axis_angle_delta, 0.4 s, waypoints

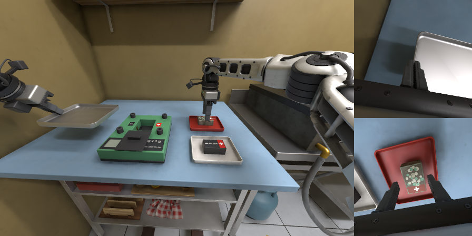R 561 -310 53, 0 0 -100, 94 -35 1, 60. L 633 267 118, 60 -23 -77, -35 -93 0, 2. Base. Camera 127 -28 291, 85 -27 -46, -31 -95 0

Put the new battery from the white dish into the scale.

right position: -13.0 5.0 2.0; rotation: -0.13 -0.18 0.98 0.5; gripper: 6.8
left position: 0.0 0.0 0.1; rotation: -1.00 0.10 0.00 0.4; gripper: 0.0
base: 0.0 0.0 0.0
